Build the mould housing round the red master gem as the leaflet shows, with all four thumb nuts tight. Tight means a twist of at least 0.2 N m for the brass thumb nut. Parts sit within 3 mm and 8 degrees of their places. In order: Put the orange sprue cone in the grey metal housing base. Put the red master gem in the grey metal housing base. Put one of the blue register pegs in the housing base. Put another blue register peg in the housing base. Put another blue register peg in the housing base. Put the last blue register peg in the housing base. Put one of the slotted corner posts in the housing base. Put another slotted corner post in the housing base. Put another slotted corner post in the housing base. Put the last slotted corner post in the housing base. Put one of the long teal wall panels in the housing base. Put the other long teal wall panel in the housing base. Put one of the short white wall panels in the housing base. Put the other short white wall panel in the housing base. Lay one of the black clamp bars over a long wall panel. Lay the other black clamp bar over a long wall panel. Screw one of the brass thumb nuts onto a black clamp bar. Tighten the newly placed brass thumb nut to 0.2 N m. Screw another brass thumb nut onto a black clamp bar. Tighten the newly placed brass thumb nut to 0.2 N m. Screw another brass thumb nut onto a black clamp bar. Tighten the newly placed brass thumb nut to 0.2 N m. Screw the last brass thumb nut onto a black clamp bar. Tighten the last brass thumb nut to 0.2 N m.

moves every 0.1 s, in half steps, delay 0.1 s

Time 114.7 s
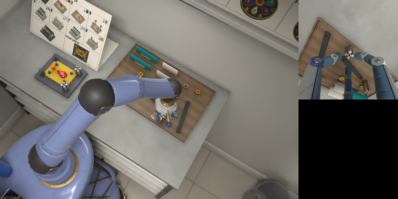C565 R538782363500600500410500543038t500473647i524514647m477514647e480672333

hold
hold
R498512502
R498524502
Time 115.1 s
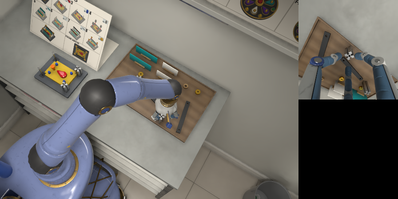C565 R538783363500600500409500542038t500473647i524514647m477514647e480672333

R498526502
R498526500
R498524500e504510513
R500520500
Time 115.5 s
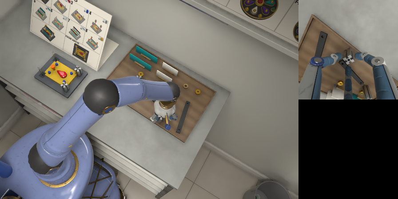C565 R537790363500600500409500542038t500473647i524514647m477514647e482674334

R500510500
hold
R500500500
hold
Rt500503500i497498500m502498500
Rt500506500i495497500m504497500
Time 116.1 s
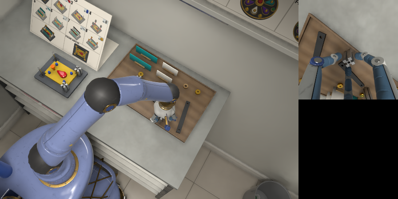C565 R537792363500600500409500542038t500473647i524514647m477514647e483676336

Rm504497500
Rt500506500i495497500m505498500
Rt500506500i495497500m505498500
Rt500501500i495497500m501500500
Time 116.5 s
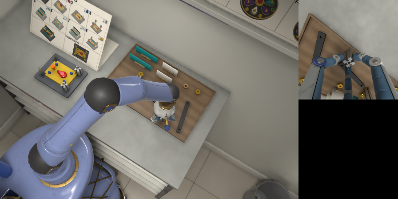C565 R537792363500600500409500542028t500479647i519511647m480511647e483676336

Rt500504498i496497498m504497498
Rt500509495i490494494m511493494
R500498500t500513494i486492492m516490492
R500482500t500511495i487493493
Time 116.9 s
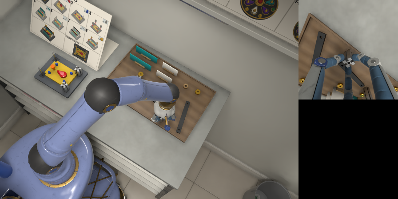C565 R537792363500600500409500542024t500480647i517509647m481511647e483676336

R500464500
R498454500m514491493
R493450503500498500500i488494494
R480454511
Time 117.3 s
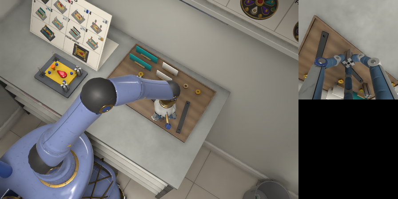C565 R537785363500600500409500542022t500481646i516509646m482511646e480673334

R465464521500498500500t500512495i486493493m515489492
R449476529500496500500t500513494i486492492m516488491
R436486537500496500500
R421490545500494500500
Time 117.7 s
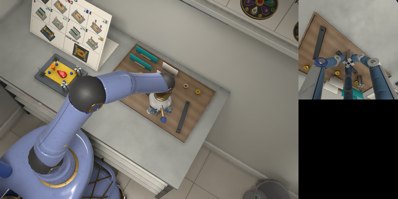C565 R530777368500600500408500540022t500481646i515509646m482511646e473668333

R410490549500492502500
R408488551500492502500
R408488551500492502500
R405488553500492502500
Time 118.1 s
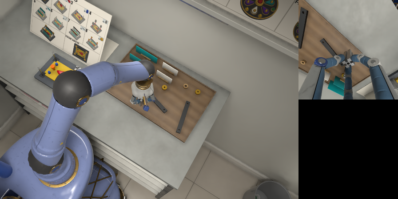C565 R512775379501600500406501535022t500481646i515509646m482511646e464664334

R407488553500492502500i487493493
R408488551500490500500
R408488551500490500500
R407488553500490502500
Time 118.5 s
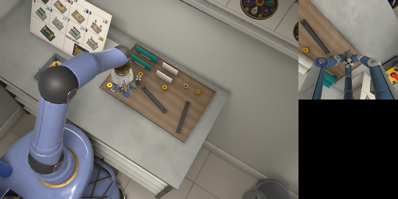C565 R491773391501600500404501529022t500481646i515509646m482510646e455661336

R407488553500490502500
R407488553502490502500
R406490551502490502500m516487490
R408490551500490502500
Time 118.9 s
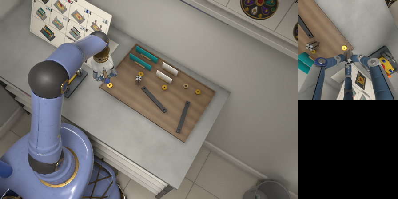C565 R471770403501600500402501522022t500481646i515509646m482510646e449661339

R408488551500490502500
R408488551502492500500e469512530
R407488553502492500500e467514532
R407490553500490502500
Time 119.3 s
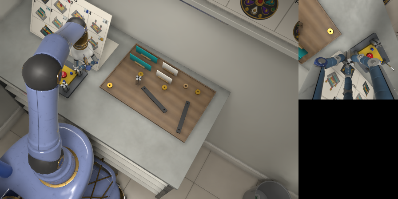C565 R453768413500600500401500515022t500481646i515509646m482510646e443663345

R408488551500492502500t499513494i488493494
R408488551502492500500
R410488549502492500500
R416490546502494502500
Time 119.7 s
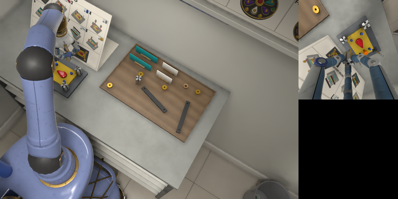C565 R432765425500600499400501509022t500481646i515509646m482510646e437668354

R427494540502496502500
R443504532502496500500
R456516524
R474528514
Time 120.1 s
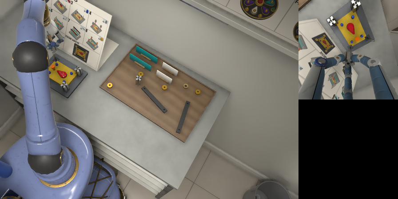C565 R414764436501600500400501504022t500481646i515509646m482510646e431674362

R489530506t499513494i489492494
R496518501
R500506500
hold
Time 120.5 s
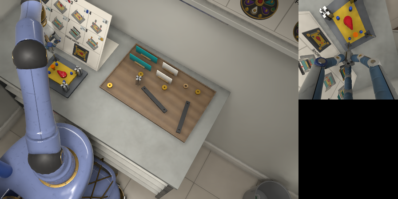C565 R410769438501600500400501504022t500481646i515509646m482510646e429678365

hold
R503504496502498498500
R503510492505498495500
R503510494505500495500t499513494i490493495
